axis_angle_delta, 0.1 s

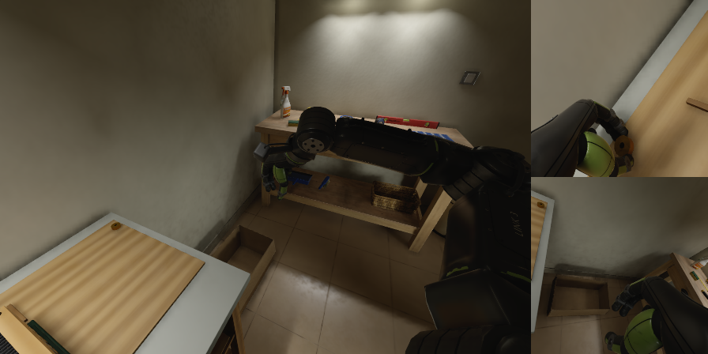R 467 -284 262, -1 0 -100, 100 0 -1, 30, tips 15 24 124, 24 69 125, 6 69 125, -10 40 66, -21 39 59. L 634 518 26, -1 0 -100, -97 -23 1, 25, tips 15 -25 125, 24 -65 125, 6 -66 126, -10 -40 66, -22 -39 60. Base. Camera 101 -44 586, 73 -42 -54, -50 -87 0

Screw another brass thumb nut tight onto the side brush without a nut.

right position: 0.0 0.0 0.0; gripper: 3.0; thumb: 0.1 0.0 0.0; index: 0.0 0.0 0.0; middle: 0.0 0.0 0.0; ring: 0.0 0.0 0.0; little: 0.0 0.0 0.0
left position: 0.0 0.0 0.0; gripper: 0.8; thumb: 0.1 -1.1 -0.3; index: -0.1 0.3 -0.1; middle: 0.0 0.5 -0.2; ring: 0.0 0.0 -0.3; little: 0.1 0.0 -0.3
base: 0.0 0.0 0.0
